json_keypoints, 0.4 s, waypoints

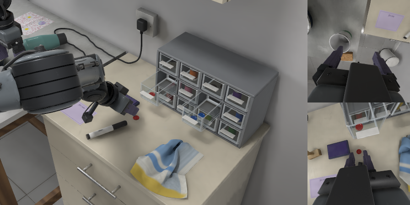R 574 -351 864, 64 -4 -77, -6 -100 0, 28. L 390 -39 986, 0 0 -100, 0 -100 0, 94. Camera -20 -929 1608, 59 48 -66, 65 -76 3
{"right": {"points": [497.8, -346.1, 956.3, 575.5, -326.6, 863.7, 572.5, -374.7, 863.7]}, "left": {"points": [390.1, -39.7, 1105.6, 390.1, -96.5, 985.5, 390.0, 17.5, 985.7]}}

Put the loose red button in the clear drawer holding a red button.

{"right": {"points": [509.1, -343.7, 935.0, 587.3, -324.5, 842.8, 584.3, -372.7, 842.9]}, "left": {"points": [390.2, -39.7, 1105.6, 390.2, -96.6, 985.6, 390.2, 17.4, 985.7]}}
